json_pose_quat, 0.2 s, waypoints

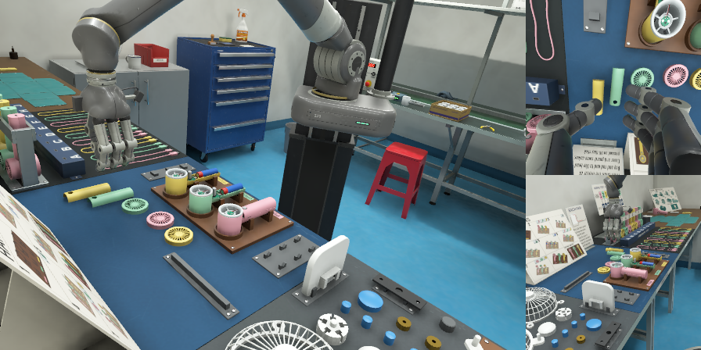R 430 -516 116, -1 0 -100, 55 84 0, 38, tips 0 -32 175, 30 29 178, 0 30 178, -30 29 178. Base. Camera 1206 -52 502, -90 -10 -42, -16 98 12
{"arm": {"position": [0.430, -0.516, 0.116], "rotation": [0.005, -0.287, -0.958, 0.000], "gripper": 0.038, "thumb": [0.000, -0.032, 0.175], "index": [0.030, 0.029, 0.178], "middle": [0.000, 0.030, 0.178], "ring": [-0.030, 0.029, 0.178]}, "base": [0.000, 0.000, 0.000]}

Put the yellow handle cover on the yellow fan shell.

{"arm": {"position": [0.433, -0.574, 0.079], "rotation": [0.002, -0.282, -0.959, 0.004], "middle": [0.000, 0.029, 0.178], "ring": [-0.030, 0.030, 0.178]}}
